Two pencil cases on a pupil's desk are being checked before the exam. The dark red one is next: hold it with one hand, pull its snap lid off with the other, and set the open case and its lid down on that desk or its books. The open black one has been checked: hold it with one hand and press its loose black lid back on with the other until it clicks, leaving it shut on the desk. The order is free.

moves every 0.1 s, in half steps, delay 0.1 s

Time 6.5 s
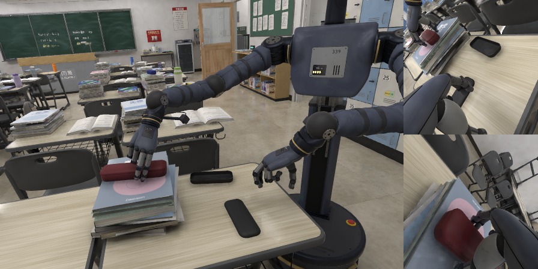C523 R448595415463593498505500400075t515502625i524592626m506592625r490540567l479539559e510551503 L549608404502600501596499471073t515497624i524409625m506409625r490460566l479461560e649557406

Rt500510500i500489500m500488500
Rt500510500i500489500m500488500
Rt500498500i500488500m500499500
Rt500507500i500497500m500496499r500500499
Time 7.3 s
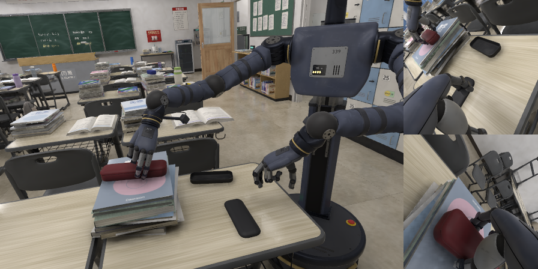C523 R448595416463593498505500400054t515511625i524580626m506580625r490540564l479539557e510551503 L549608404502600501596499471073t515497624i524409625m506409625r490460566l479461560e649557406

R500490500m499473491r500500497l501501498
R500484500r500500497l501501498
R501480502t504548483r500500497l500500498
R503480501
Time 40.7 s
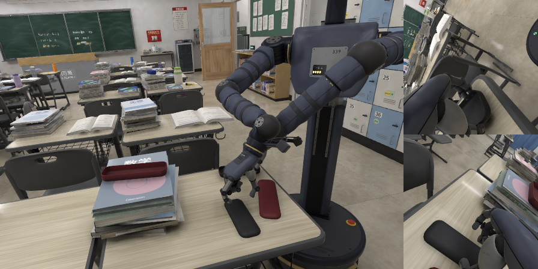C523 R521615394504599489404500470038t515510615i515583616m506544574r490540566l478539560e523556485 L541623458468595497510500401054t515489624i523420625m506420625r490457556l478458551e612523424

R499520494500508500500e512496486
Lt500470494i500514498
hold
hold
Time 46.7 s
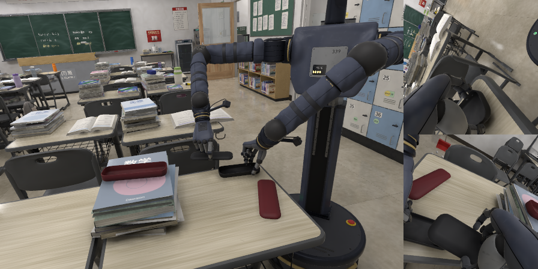C523 R505610457514599501495501400035t515513612i515581611m506545563r490543556l478542551e499523552 L541623458468595497510500401054t516489624i523420625m506420625r490457556l478458551e612524423

R566544489500478500500 Lt501470494i500514498m500517495
R563534493500484500500
R559522497500490500500
R555512502
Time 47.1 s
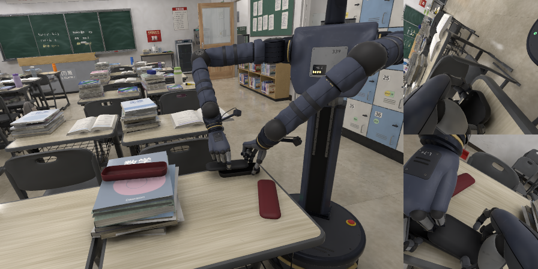C523 R519619455513599503511501401035t515513612i515581611m506545563r490543556l478542551e498527544 L540623458468595497510500401054t515489624i524420625m507420625r490457556l478458551e612524423

R544506504
R533502504
R520500502
R512500500
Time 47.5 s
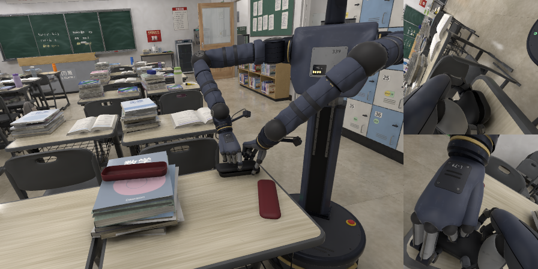C523 R528620456513599503511501401035t515513612i515581611m506545563r490543556l478542551e498529542 L541623458468595497510500401054t515489624i524420625m507420625r490457556l478458551e612524423

hold
hold
hold
R499502503
R499504503499500498500t500520495i503481495
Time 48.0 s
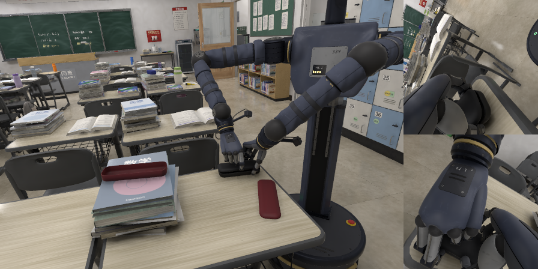C523 R529620456513599503511501401035t515513612i515581611m506545563r490543556l478542551e498529542 L541623458468595497510500401054t515489624i524420625m507420625r490457556l478458551e612524423

R500508500
R500510500
R500512500
R500516500
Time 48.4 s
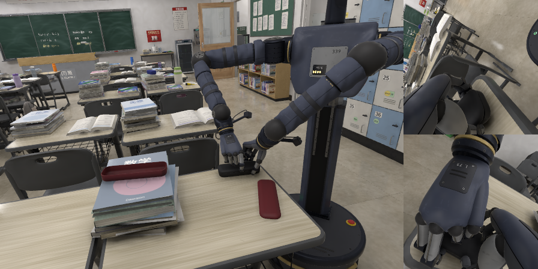C523 R529622456514599502511501401035t515513611i516581612m506545563r490543556l478542551e498530542 L541623458468595497510500401054t514489624i524420625m507420625r490457556l478458551e612524423

R499520503
R499526503
R499530503
R499530503 Lt504469495i500513499
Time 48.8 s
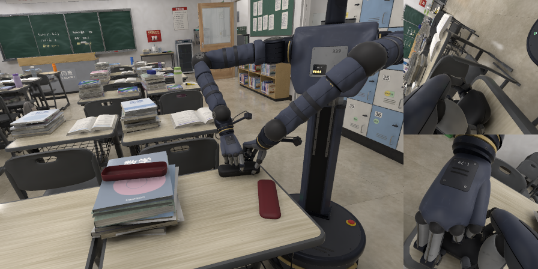C523 R529622456514599502511500401036t516512610i516580611m506545563r490543556l478542551e498530541 L541623458468595497510500401054t514489624i523420625m507420625r490457556l478458551e612524423

Rt501521497i502482495
hold
R498522504
R498512504
R498506504
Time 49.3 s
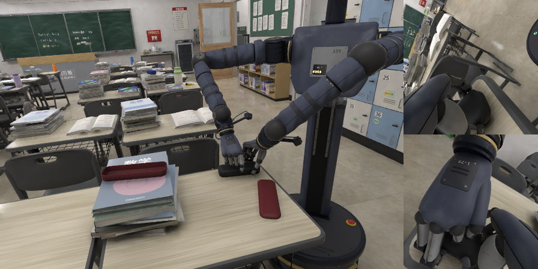C523 R529623456514599502512500401036t516511610i516580610m506545563r490543556l478542551e498530541 L541623458467595497510500401054t514489625i523420625m507420625r490457556l478458551e612524423

R498500504
R499496503
R498496501 L502502499
R500494500i503480493
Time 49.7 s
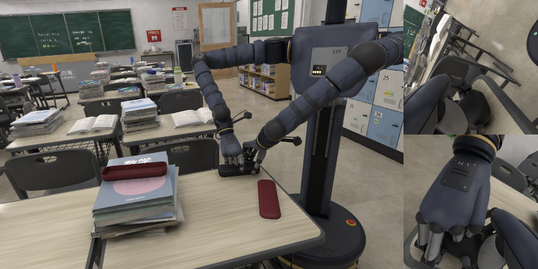C523 R529622456514599503512501401035t516513611i516581611m506545563r490543556l478542551e498530542 L540623458468595497510500401054t514489625i524420626m507420625r490457556l478458551e612524423

R500492500
Lt505469494m498518494
hold
hold
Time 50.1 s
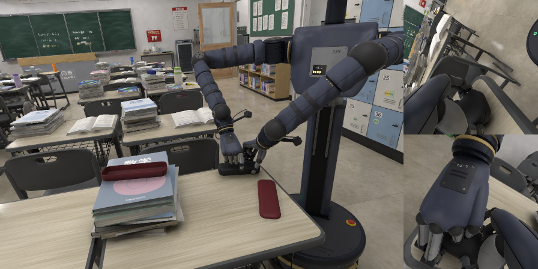C523 R529621456514599503511501401035t516513611i516581611m506545563r490543556l478542551e498530542 L541623458468595497510500401054t514489624i524420626m506420625r490457556l478458551e612524423

R499500498 Lt505477497i499510499m499514497
R499502498 Lt502492500i500503500m500505500
R500502500 Lt500501500i500499500m500499500
R500504500 Lt500502500i500498500m500498500
L500502500t500503500i500496500m500497500
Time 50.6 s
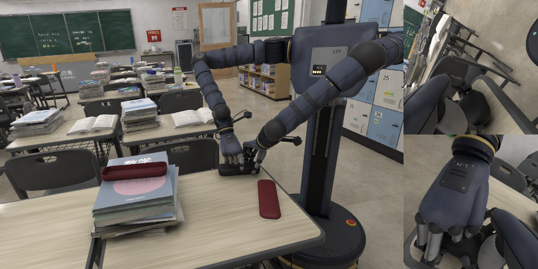C523 R529622456514599503511501401035t516513611i516581611m506545563r490543556l478542551e498530542 L541623458468595497510500400056t514491625i524419626m506419626r490457556l478458551e612524423

L500500500t500503500i501495500m500496500
L503492501t501507500i501489500m500492500r500502503l501502502
L507480503t501505500i500489500r500503504l500501502
R501496502 L515460502i500495500r500502506l500502505e518468480
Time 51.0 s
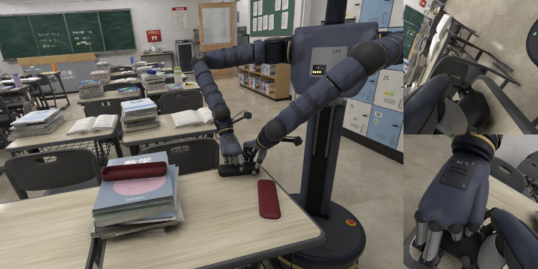C523 R528622456514599503511501401035t516513612i516580611m506545563r490543556l478542551e498530542 L541623458468595497510500401067t514495625i524413626m506413625r490458557l478459552e613523423

R498492501 L527442502t501500500e532458467
R492484498 L536428502i500502500e542450461
R483476494 L539428502r500500502l501500502e544450464
R469472483 L532446502r500500502e536464474
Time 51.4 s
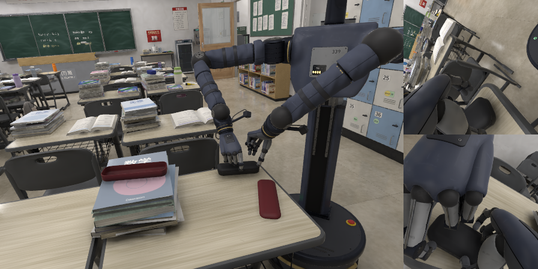C523 R528620456514599503511501401035t516513612i516580611m506545563r490543556l478542551e498529543 L546611458467594497510500401074t515498625i524408626m506409625r490460563l478461556e619514417

R457472467500502500500 L520468502r500500502l501500502e521480485
R449478442500506500500 L507486500r500500502l500500502
R447484422501508502500
R448494410501508502500
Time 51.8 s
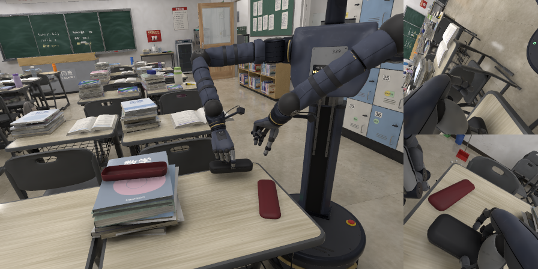C523 R519615449514599502509501400035t516513612i516580611m506545563r490543556l478542551e498526539 L551603459467594497510500401073t515498625i524409626m506409625r490460565l479461559e624508413

R450506409500508500500
R458518422498508501500
R469528440498506501500e511524437
R480532463498504501500e510522454
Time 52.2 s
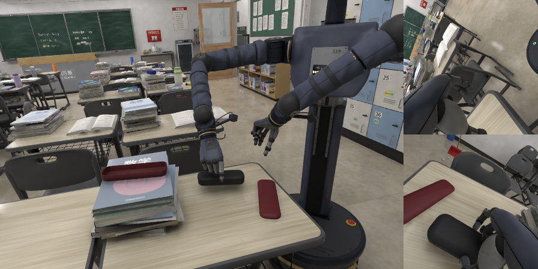C523 R509616430514599502504501400035t516513612i516580611m506545563r490543556l478542551e499531523 L551603458468595497510500401073t515498625i524409626m506409625r490460566l478461559e624508413

R490530483t500515497i502485496e507520477
R496520498t500505499i501495499e503514493
R500508500t500499501i500501501e501506502
R501504502t500499503i500502504
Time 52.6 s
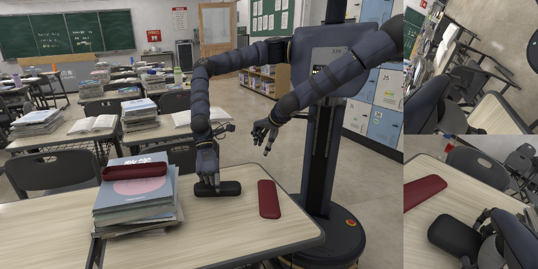C523 R506622425514599501502501400035t516513612i516580611m506545563r490543556l478542551e501535517 L551603459468595497510500401073t515498625i524409626m506409625r490460566l478461559e624509413

Rt500496506i500504506
Rt500496506i500503505
R500502500t498497504i500502503
R500492500t500499502i500501502
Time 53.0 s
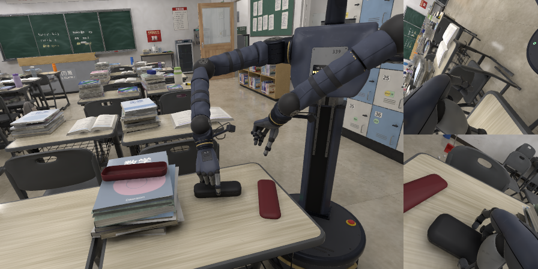C523 R506622425514599501502501400041t516509617i516585617m506545563r490543556l478542551e501535517 L551603459468595497510500401073t515498625i524409626m506409625r490460566l478461559e624509413

R500478500t501500500i500500501
R501456502t501500499m500499505r500500503l500500503
R501436502i499500500m500498507r500499504l500499503
R500426500t499500499m500498507r500498507l501498506
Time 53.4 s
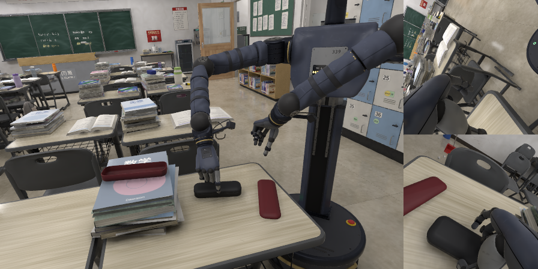C523 R506617425514599501502501400041t516508618i516585619m506544564r490543557l478542552e500533518 L551603459468595497510500401073t515498625i524409626m506409625r490460566l478461559e624509413

R500432500m500500506l500499503e495462515
R500454500t499500500m500501504r500501503l500500503
R500478500m500501503r500500502l500500502
Rr500500502
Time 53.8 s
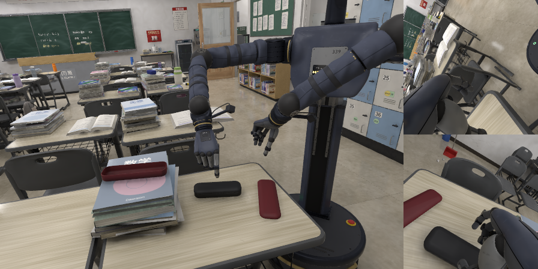C523 R506604425514599501502500400041t515508618i515585619m506543572r490541563l478540557e499525522 L551603459468595497510500401073t515498625i524409626m506409625r490460566l478461559e624509413

Rr500499502
Rl501500501
hold
Rl500499501
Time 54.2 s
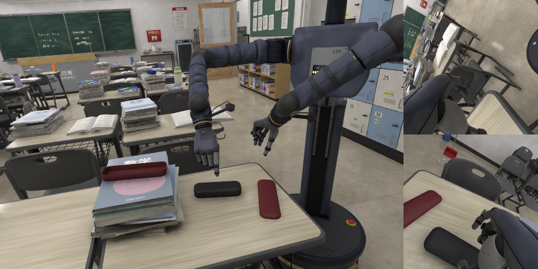C523 R506603425514599501502501400041t515508618i515585619m506543574r490541566l478540559e499525522 L551603459468595497510500401073t515498625i524409626m506409625r490460566l478461559e624509413

hold
hold
hold
Rl501500500
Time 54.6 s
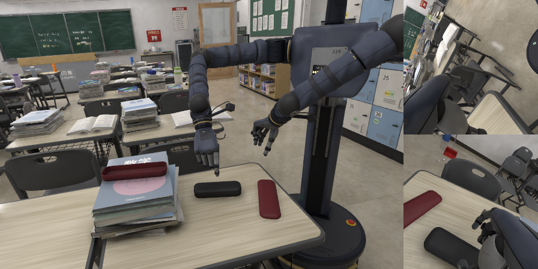C523 R506603425514599501502501400041t515508618i515585619m506543574r490541566l478539560e499525522 L551603459468595497510500401073t515498625i524409626m506409625r490460566l478461559e624509413

done
